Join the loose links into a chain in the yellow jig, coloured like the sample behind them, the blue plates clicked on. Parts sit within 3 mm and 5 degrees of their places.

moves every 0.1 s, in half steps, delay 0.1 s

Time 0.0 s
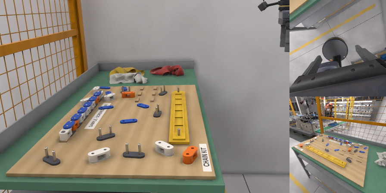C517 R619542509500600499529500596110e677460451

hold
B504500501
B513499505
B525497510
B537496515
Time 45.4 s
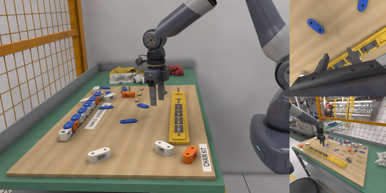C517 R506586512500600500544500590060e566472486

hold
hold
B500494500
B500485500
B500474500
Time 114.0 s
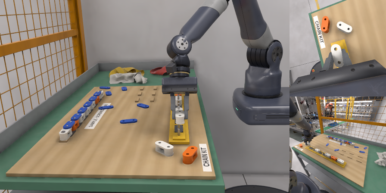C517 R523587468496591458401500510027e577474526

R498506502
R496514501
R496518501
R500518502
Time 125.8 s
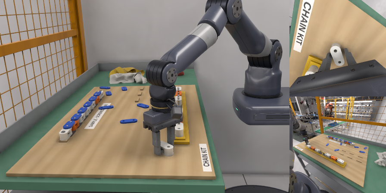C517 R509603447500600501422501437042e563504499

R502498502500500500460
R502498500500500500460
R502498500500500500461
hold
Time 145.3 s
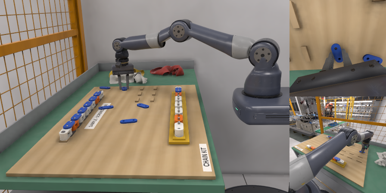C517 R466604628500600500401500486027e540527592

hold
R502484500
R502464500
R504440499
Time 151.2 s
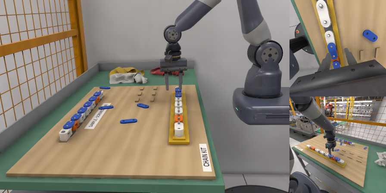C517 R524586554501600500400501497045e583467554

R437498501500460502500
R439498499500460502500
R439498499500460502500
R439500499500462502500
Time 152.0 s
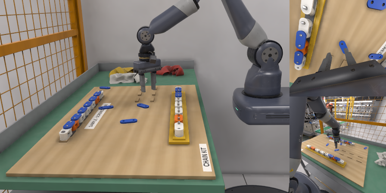C517 R497587554501600500419501442042e565477554

R484534501500488502500
R494522501
hold
hold
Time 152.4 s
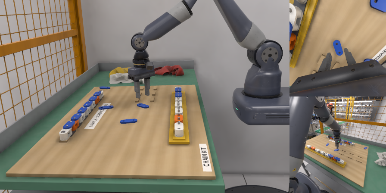C517 R492593554500600500426500433042e559482554

hold
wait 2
R504498501
hold
hold
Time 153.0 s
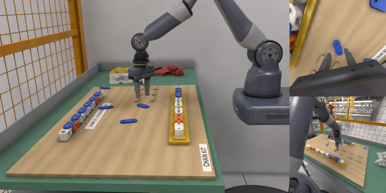C517 R492593554500600500425500433042e560481554

hold
R500520500
R500542500
R500550500
R500542500
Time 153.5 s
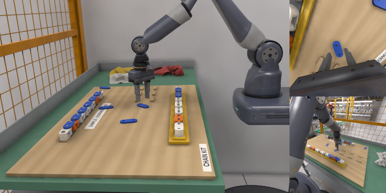C517 R492597553500600500425500433042e557483554

R500526500
hold
hold
R502496500500500500460
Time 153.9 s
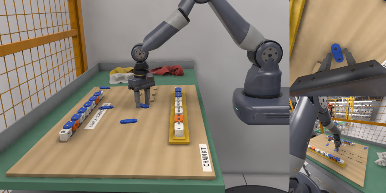C517 R492603553500600500425500433042e554486554

R502498500500500500460
R502498502500500500460
hold
hold
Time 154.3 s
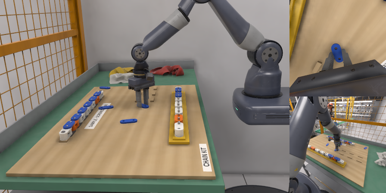C517 R492603553500600500425500433027e554486554

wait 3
R502480500
R502458500
R504436499
R507426493500504500500
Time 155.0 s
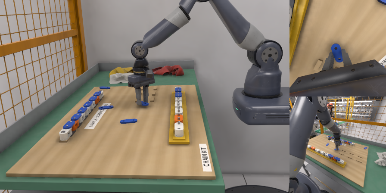C517 R492599553500600500425500433027e556484554

R522438468500514500500
R540460440500526500500
R549480424500532500500
R551494420500534500500
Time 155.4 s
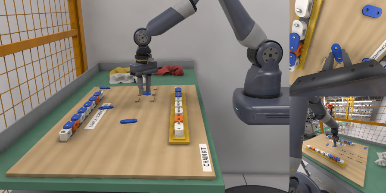C517 R497586544500600500417500444027e567476549

R554500416498536500500
R554498416498536500500
R552498418498536498500
R552498418498536498500
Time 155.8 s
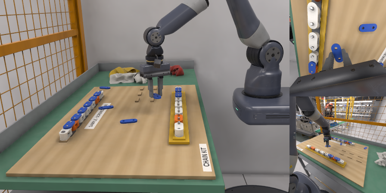C517 R507586528500600500406500465027e572473543

R552500416498538500500
R554500418498536500500
R549500424498534500500
R543502431498530500500
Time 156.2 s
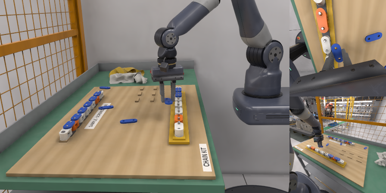C517 R518586510500600500400500492027e577471536

R534508449500522500500
R522512468500516500500
R511508484
R505502497
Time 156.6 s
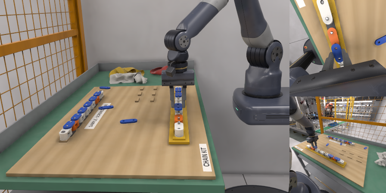C517 R525588498500600500400500510027e580471530

R502500502498500500500
hold
hold
hold
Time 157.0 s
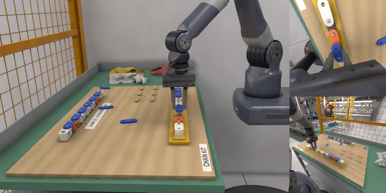C517 R526588498500600500401500511027e580472530

hold
hold
R499498504
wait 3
R500508500
R498518500
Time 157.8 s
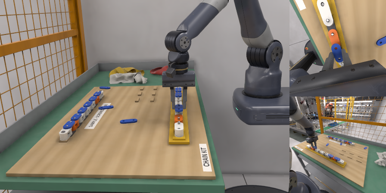C517 R525588498500600500401500511027e579472530

R500520500
R500514502
R502514502
R502514502
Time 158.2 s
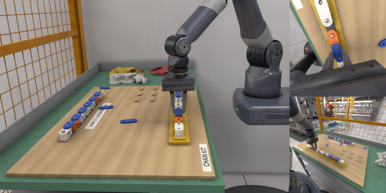C517 R525592498500600500401500511027e577473529

hold
hold
R502504502500500500515
R502500502500500500513
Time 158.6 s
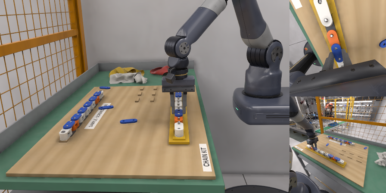C517 R525593498500600500401500511027e577473529

hold
hold
hold
R500480502
R500464502
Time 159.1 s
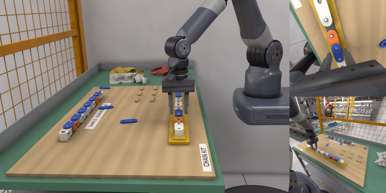C517 R525593498501600500401501511040e577473529

R491466504498508500500
R480478509500518500505
R468488510500528500500
R461494511500534500500
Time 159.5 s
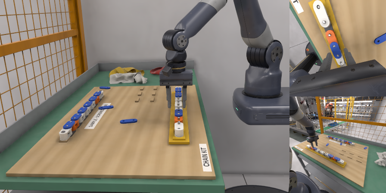C517 R523587498500600500401501517044e579472531

R457498512500536500497
R457498514500536500500
R457498514500536500500
R457498514500538502500
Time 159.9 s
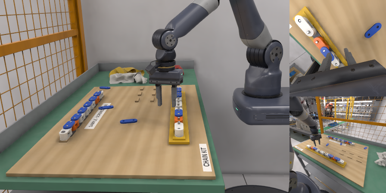C517 R514586501501600500409501542042e573475531

R457498512500538502500
R457498512500538500500
R457500512500536500500
R459500515500536500500
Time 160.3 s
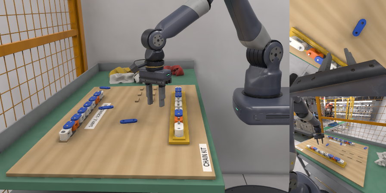C517 R503586503501600500427501569042e566479531

R459498515500538500500
R457498512500536502500
R457498512500536502500
R457498512500538500500
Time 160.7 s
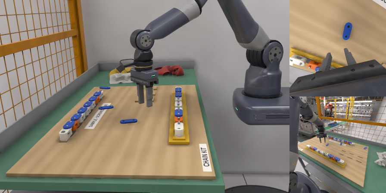C517 R494586506500600500446500584042e562482532

R457498512500538500500
R459500515500536500500
R463508513500532500500
R466516510500530502500
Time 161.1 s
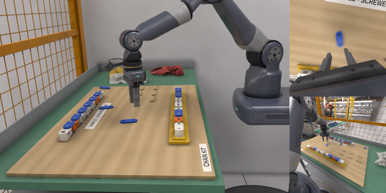C517 R484587509501600500474500597042e555489533

R477526506500520502500
R489530504500510500500
R497522504500504500500
R502506502
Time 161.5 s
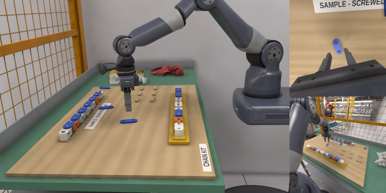C517 R479592510501600500487500599042e551493532

hold
hold
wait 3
R504496501
hold
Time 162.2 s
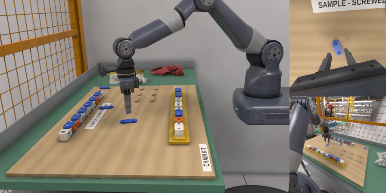C517 R479593510500600500487500599042e551494532

hold
hold
R500522502
R500544502
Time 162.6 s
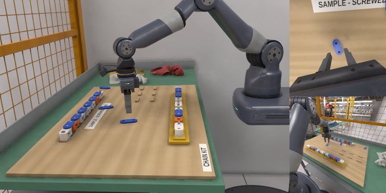C517 R479594510500600500487500599042e550494532

R500550500
R502542500
R502524500
R502508502
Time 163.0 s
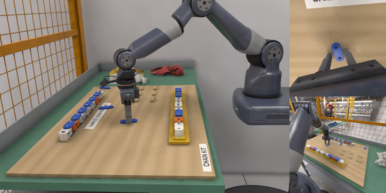C517 R479603510501600500487500599042e548498531

hold
R502498502500498500460
R502496502500498500460
R502498500500500502464
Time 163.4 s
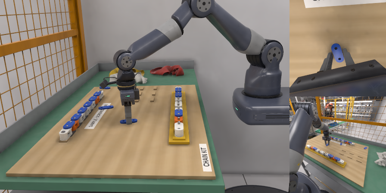C517 R479604510501600500487500599031e547499531

hold
R502498500500500500500
hold
hold
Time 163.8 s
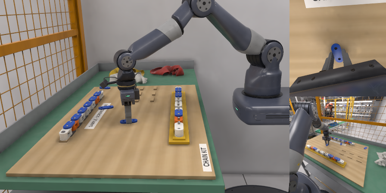C517 R479604510500600500487500599027e547499531

R504478503
R504454503
R504430501
R509422498500496500500
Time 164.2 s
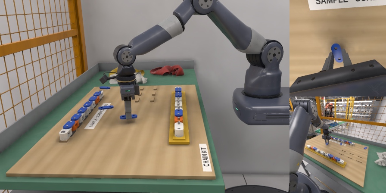C517 R479597510500600500487500599027e549496532

R523438488500482500500
R537464478500470500500
R544484473500464500500
R546494472500462498500
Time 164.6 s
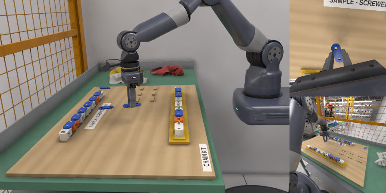C517 R484586506500600500471500596027e555489532

R546498472500462498500
R546498470500462500500
R546498472500462500500
R548498472500462500500
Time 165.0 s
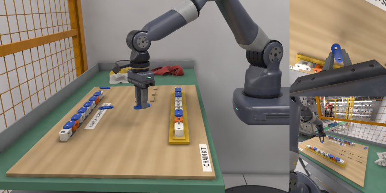C517 R494586499500600500445500584027e561485529

R546498472498464500500
R546498472498464500500
R546498472500462500500
R546498472500462500500
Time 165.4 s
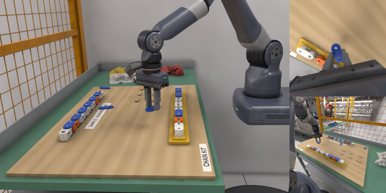C517 R504586493500600500424500565027e566481527

R546498470500462500500
R546498472500462500500
R546498472500462500500
R546498472500462500500
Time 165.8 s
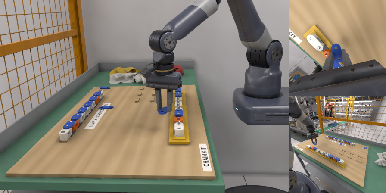C517 R513586486500600500409500540027e571478524

R544502473500466498500
R539502477500468498500
R532508483500474500500
R520512490498484500500
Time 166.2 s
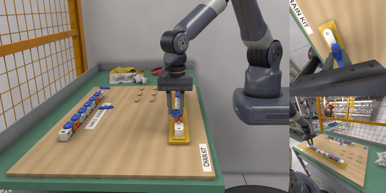C517 R522587480500600501401500516027e576477521

R509508494498492500500
R504502499
hold
hold
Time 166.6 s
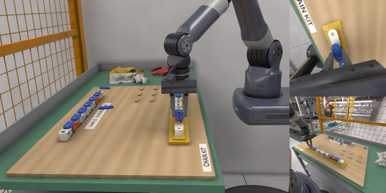C517 R524588479500600500401500511027e576477520

hold
hold
R500500502
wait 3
R500506502
R498516500
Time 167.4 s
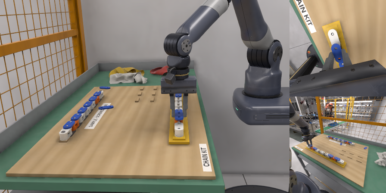C517 R524589479500600500401500511027e576477520

R498518500
R500516502
R502514502
R502514502
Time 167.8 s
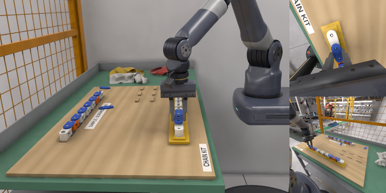C517 R523592479500600500401500511027e575479519

hold
hold
R502504502500500500515
R502500502500500500513
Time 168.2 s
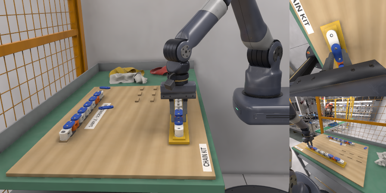C517 R523593479501600500401501511027e574479519

hold
hold
hold
hold
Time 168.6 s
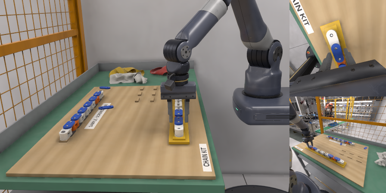C517 R523593479501600500401501511040e574479519

R500480502
R497462504
R484464521500508500500
R464478540500518500505
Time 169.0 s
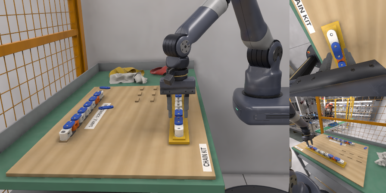C517 R523588479500600500401500511040e576477520

R444488561500528500500
R432494573500534500500
R429498578500538500497
R426498580500538500500
